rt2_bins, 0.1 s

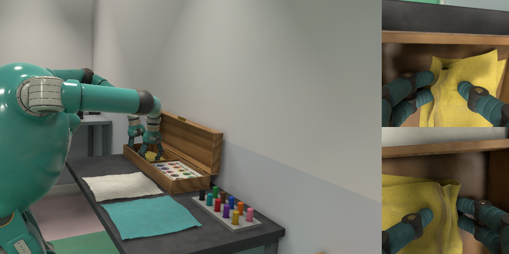R 524 50 30, -1 1 -100, -100 1 1, 26, tips 0 -22 145, 12 20 146, -12 21 146. L 537 217 29, 23 0 -97, 97 0 23, 26, tips 0 22 146, 12 -21 146, -12 -21 146. Base. Camera -88 -1377 508, 49 85 -19, 87 -48 6

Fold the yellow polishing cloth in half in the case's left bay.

0 128 128 130 128 128 128 187 128 128 128 128 128 128 128 128 128 128 128 130 128 128 128 196 128 128 128 128 128 128 128 128 128 128 128 128
